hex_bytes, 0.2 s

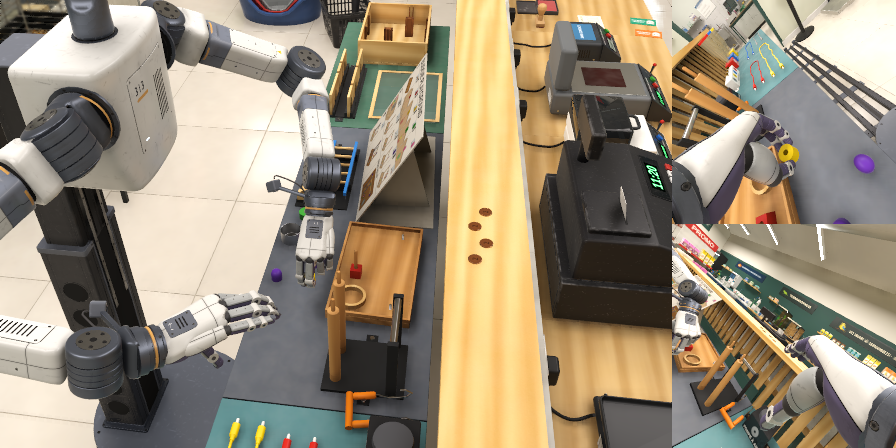R -159 775 685, 55 77 34, 66 -64 40, 96, tips 15 -12 123, 21 106 124, 4 106 125, -13 107 122, -28 104 102. L -78 1019 1060, 0 100 0, 15 0 99, 18, tips 15 -31 124, 25 -65 125, 6 -63 125, -10 -40 60, -21 -41 54. Camera 1887, -1 64 77, 100 2 0

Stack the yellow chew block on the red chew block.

80080080080080080000080080080080080080080080080080080080080080080069090C653800800800F6D8008008008008008008008008008017F97F08038037EE
